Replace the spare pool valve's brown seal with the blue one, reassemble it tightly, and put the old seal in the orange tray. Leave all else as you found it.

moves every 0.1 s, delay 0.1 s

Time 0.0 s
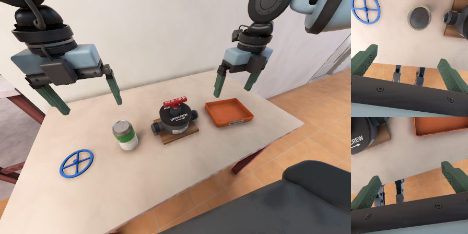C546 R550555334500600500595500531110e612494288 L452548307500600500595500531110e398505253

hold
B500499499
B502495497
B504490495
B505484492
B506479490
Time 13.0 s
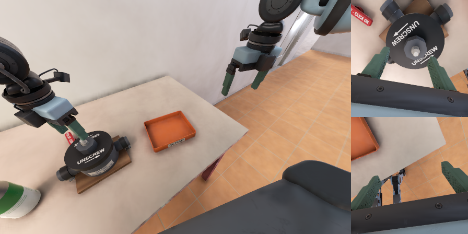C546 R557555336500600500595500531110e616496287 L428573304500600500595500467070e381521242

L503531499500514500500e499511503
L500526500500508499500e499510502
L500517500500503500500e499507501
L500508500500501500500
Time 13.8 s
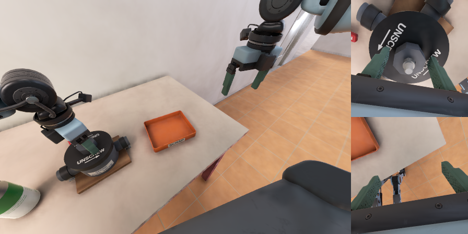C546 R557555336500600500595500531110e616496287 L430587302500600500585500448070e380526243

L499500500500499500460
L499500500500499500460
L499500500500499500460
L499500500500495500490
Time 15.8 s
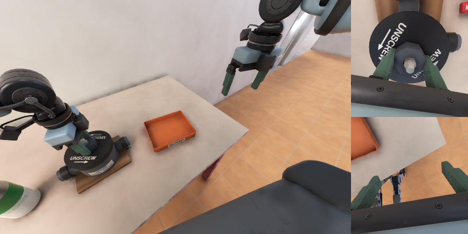C546 R557555336500600500595500531110e616496287 L430587303500600501451499587048e382520243

L500500500499447499500e503494501
L500500500499447499500
L500500500499447499500
L500500500499447499500e503493500
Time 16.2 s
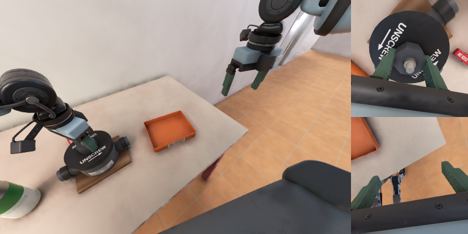C546 R557555336500600500595500531110e616496287 L430587302499600501403499525048e383517243

L500500500499447499500
L500500500500447499500
L500500500500447499500e503493500
L500500500500447499500
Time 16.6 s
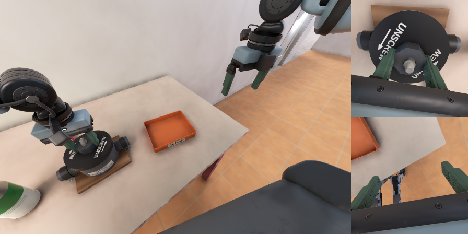C546 R557555336500600500595500531110e616496287 L430587302499600500415499448048e384514243

L500500500500447499500
L500500500500447499500e498503499
L500500500500447499500
L499500500500447499500
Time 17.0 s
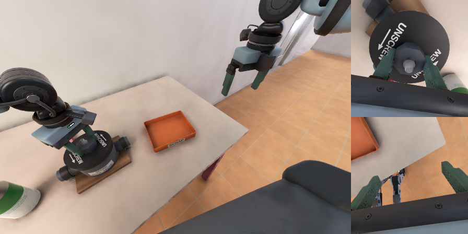C546 R557555336500600500595500531110e616496287 L430587302499600500480500402048e385512243

L499500500500449500500
L500500500500456500500e499502500
L500500500500466500500
L499500500500481500500
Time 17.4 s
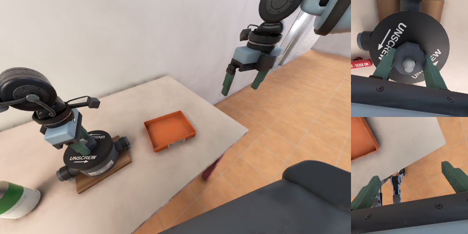C546 R557555336500600500595500531110e616496287 L430586302500600500548500412048e385512243

hold
hold
hold
L500500500500501500512
L500500500500503500500
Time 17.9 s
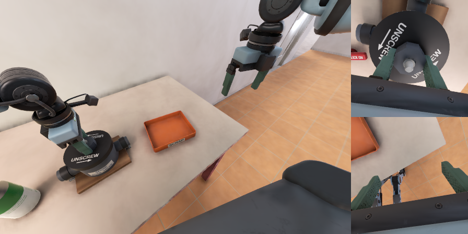C546 R557555336500600500595500531110e616496287 L430586302500600500557500418048e385512243

L500500500500514500500
L500500500500527500500
L500500500500540499500
L500501500500549499500
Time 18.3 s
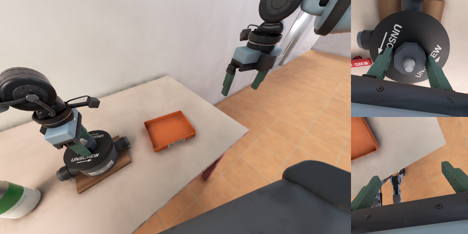C546 R557555336500600500595500531110e616496287 L430586302500600500539500408060e384513243

L500500500501554500500e497505499
L500500500501556500500
L500500500500555500500
L500501500500554500500
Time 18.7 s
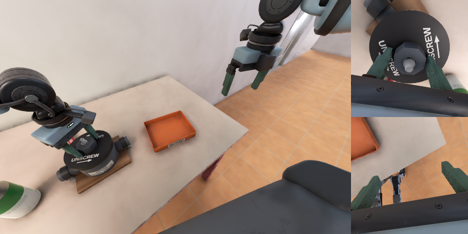C546 R557555336500600500595500531110e616496287 L430587303500600500461500408060e383516243

L500500500501556500500e498506500
L500500500500555500500
L500500500500555500500e499503500
L500500500500555500500
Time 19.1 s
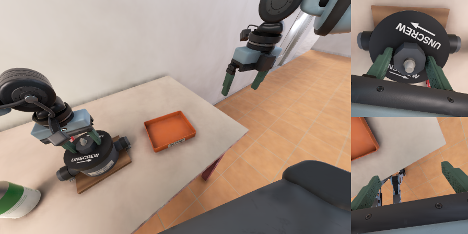C546 R557555336500600500595500531110e616496287 L430587302500600500406500466060e382520243

L500500500500556500500
L500500500500555499500
L499500500500555499500e498505499
L500500500500554500500
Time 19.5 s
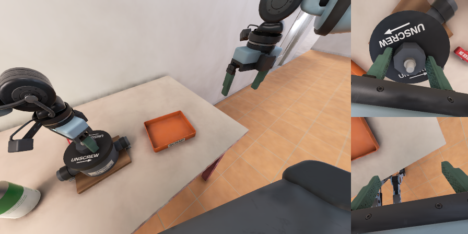C546 R557555336500600500595500531110e616496287 L430586302500600500412500548060e381522243

L500500500501555500500
L500500500500556500500e499503500
L500500500500555500500
L500500500500555500500
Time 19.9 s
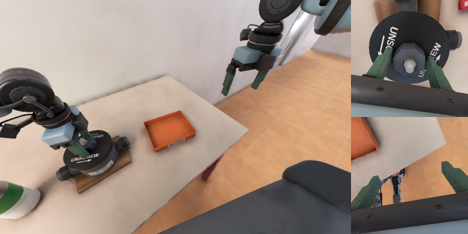C546 R557555336500600500595500531110e616496287 L430587302500600500476500597060e381524243

L500501500500555500500e499504500
L500500500500554500500
L500500500500555500500
L500500500500555500500e499504500
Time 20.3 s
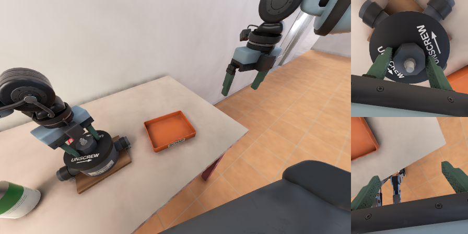C546 R557555336500600500595500531110e616496287 L430587302500600500556500583060e380526243

L500500500500555500500
L500500500500554500500
L500500500500546500500e500501500
L500500500500535500500
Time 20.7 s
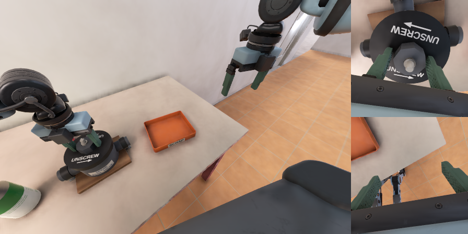C546 R557555336500600500595500531110e616496287 L430587302500600500599500515060e380529243

L500500500500519500500
L500500500500506500500
hold
L500500500
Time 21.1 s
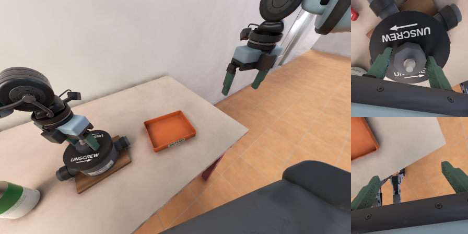C546 R557554336500600500595500531110e617496287 L430586302500600500598500482060e380528243

L500500500500500500460
L500500500500500500460
L500500500500500500460
L499500500500499500490
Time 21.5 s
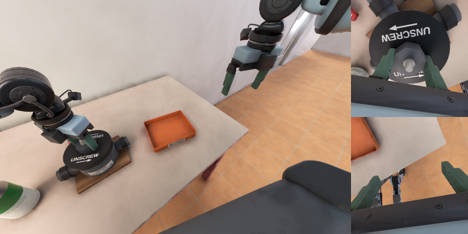C546 R557555336500600500595500531110e616496287 L430586302500600500598500481049e380528243

L499500500500499500490
L499500500500496500490
L499500500500491500500
L499499500500480500500
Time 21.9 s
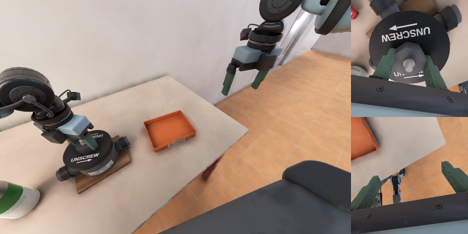C546 R557555336500600500595500531110e616496287 L430586302500600500599500486048e380528243

L499499500500467500500
L499499500500455500500e501495500
L499499500500449500500
L499499500500446500500
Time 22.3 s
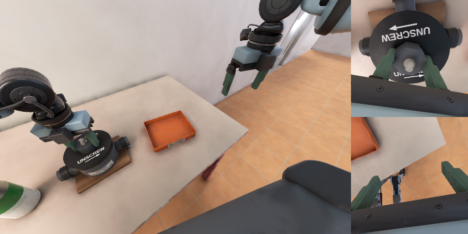C546 R557555336500600500595500531110e616496287 L430587302500600500592500539048e380528243

L499499500500446500500e501493499
L499499500500445500500
L499499500499445500500
L499499500499445500500
